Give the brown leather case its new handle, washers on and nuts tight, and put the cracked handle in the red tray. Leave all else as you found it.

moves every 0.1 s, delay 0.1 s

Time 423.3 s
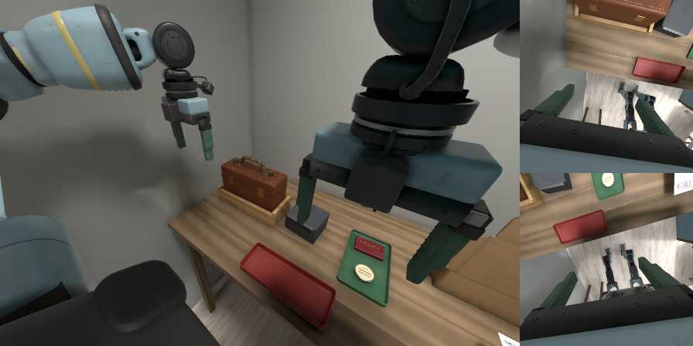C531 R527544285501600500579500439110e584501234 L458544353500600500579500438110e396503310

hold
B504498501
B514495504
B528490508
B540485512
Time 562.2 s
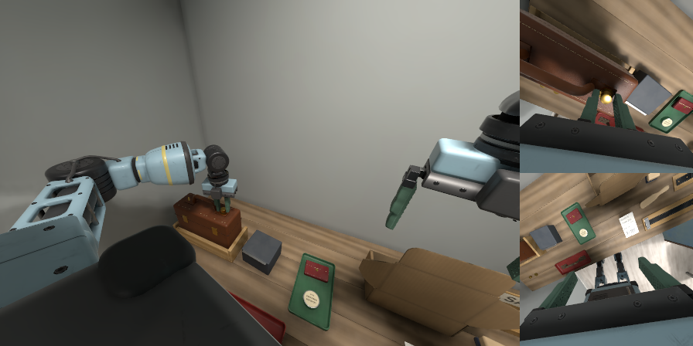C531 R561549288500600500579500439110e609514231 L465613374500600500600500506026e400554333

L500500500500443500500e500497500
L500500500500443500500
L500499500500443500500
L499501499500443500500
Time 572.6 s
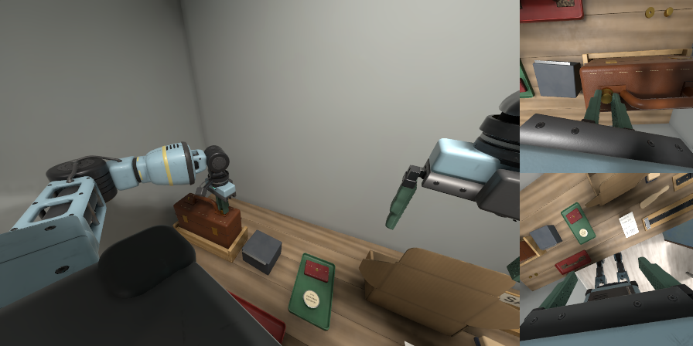C531 R561549288500600500579500439110e609514231 L465613374500600500424500566019e400554333

L500501500500480500507
L500500500500464500500e500497500
L500499501500450500500
L500499501500445500500
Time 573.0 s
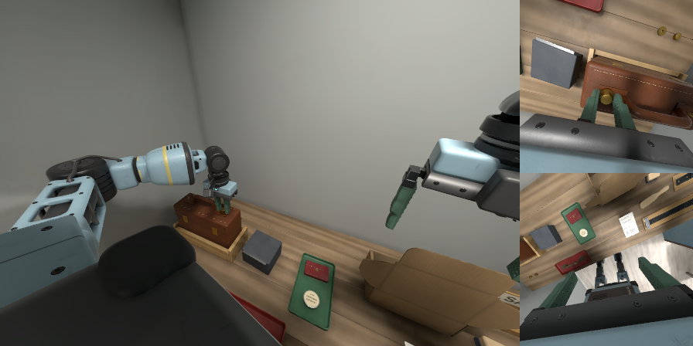C531 R561549288500600500579500439110e609514231 L465613374500600500405500531026e400554333

L500501500500444500500
L500500500500443500500
L500500500500443500500
L500500500500444500500
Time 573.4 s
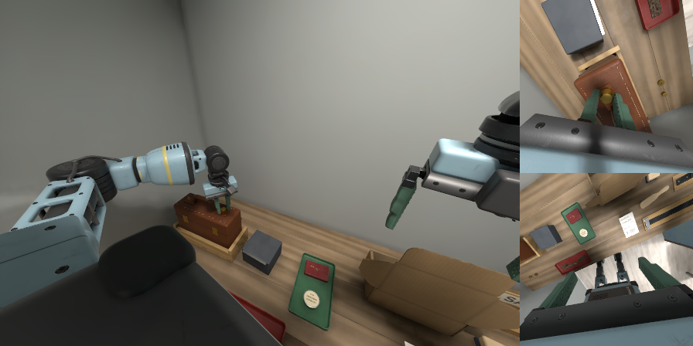C531 R561550288500600500579500439110e609514231 L465613374500600500420500440026e400554333

L500500500500444500500e501497501
L500500500499443500500
L500500500499443500500
L500500500500444500500
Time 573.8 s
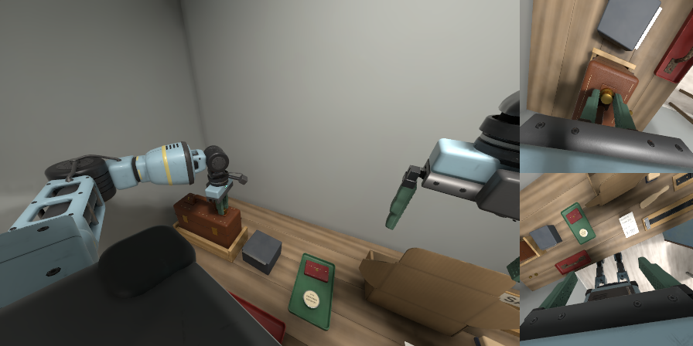C531 R561549288500600500579500439110e609514231 L465613374500600500482500402026e400554333

L500500500500443500500
L500500500500443500500
L500500500499443500500
L500500499499444500500
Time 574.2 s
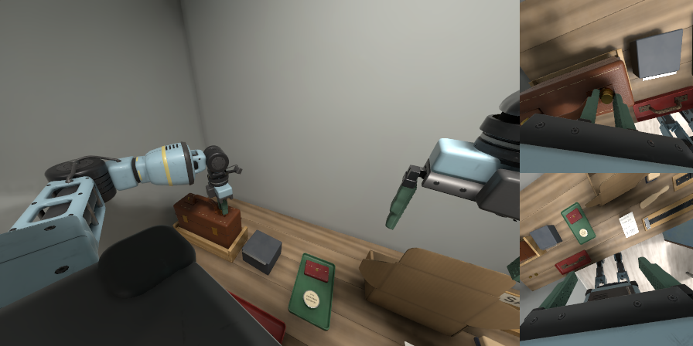C531 R561549288500600500579500439110e609514231 L465613374500600500571500429026e400554333

L500500500500444500500e501497501
L500500500500443500500
L500500500499443500500
L500500500499449500500
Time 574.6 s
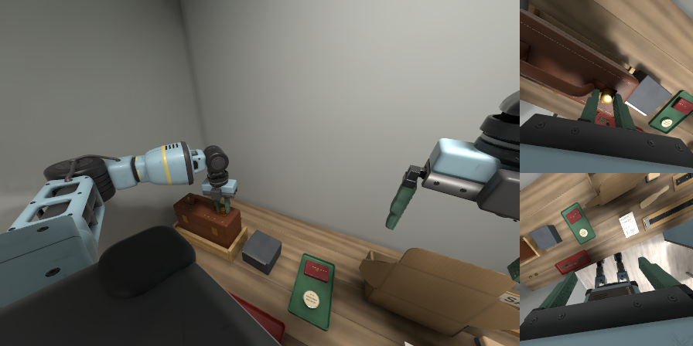C531 R561549288500600500579500439110e609514231 L465613374500600500600500506026e400554333

L500500500500469500500
hold
hold
L500500500500502500474
